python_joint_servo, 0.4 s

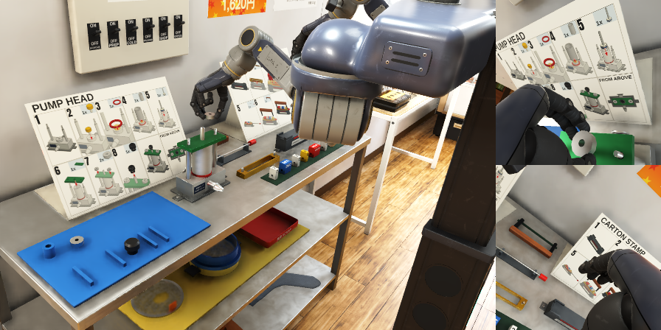R joints 75 78 -51 109 73 -96 22, 446 -353 351, 0 0 -100, 100 0 0, 96, tips 15 -12 123, 21 106 124, 4 106 125, -13 107 122, -28 104 102. L joints -62 69 51 57 -78 -83 48, 575 -68 216, 0 1 -100, -84 -54 0, 22, tips 15 -26 124, 24 -63 126, 6 -63 125, -10 -43 56, -22 -42 51. Torso joints 627. Base. Camera -182 752 643, 53 -71 -46, -78 -63 7
right.servo_j([1.313, 1.362, -0.899, 1.896, 1.269, -1.682, 0.385])
right.gripper.move(0.096)
right.move_thumb(0.015, -0.012, 0.123)
right.move_index(0.021, 0.106, 0.124)
right.move_middle(0.004, 0.106, 0.125)
right.move_ring(-0.013, 0.107, 0.122)
right.move_little(-0.028, 0.104, 0.102)
left.servo_j([-1.080, 1.206, 0.897, 1.002, -1.363, -1.446, 0.840])
left.gripper.move(0.022)
left.move_thumb(0.015, -0.026, 0.124)
left.move_index(0.024, -0.063, 0.126)
left.move_middle(0.006, -0.063, 0.125)
left.move_ring(-0.010, -0.043, 0.056)
left.move_little(-0.022, -0.042, 0.051)
torso.move(0.627)
base.move(0.000, 0.000, 0.000)

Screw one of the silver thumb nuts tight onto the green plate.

right.servo_j([1.313, 1.362, -0.898, 1.897, 1.270, -1.682, 0.386])
left.servo_j([-1.076, 1.204, 0.885, 0.893, -1.372, -1.443, 0.969])
left.gripper.move(0.007)
left.move_thumb(0.016, -0.037, 0.122)
left.move_index(0.023, -0.057, 0.124)
left.move_middle(0.006, -0.058, 0.123)
left.move_little(-0.021, -0.042, 0.051)
